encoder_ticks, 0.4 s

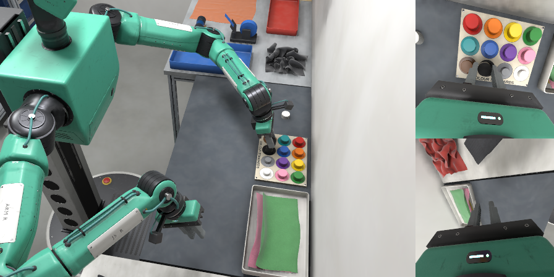R joints 71 75 -74 130 64 -77 -34, 512 -339 151, 42 1 -91, -91 -1 -42, 20. L joints 66 28 -72 91 52 -85 58, 687 114 53, 34 0 -94, 0 -100 0, 31. Torso joints 606. Base. Camera 637 -818 1092, -13 65 -75, 98 19 0
2860,2896,1210,3530,2780,1168,1664,20,2796,2364,1226,3079,2634,1081,2711,31,606,0,0,2048

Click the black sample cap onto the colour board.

2860,2896,1210,3530,2780,1168,1664,20,2784,2354,1220,3078,2621,1087,2721,26,606,0,0,2048
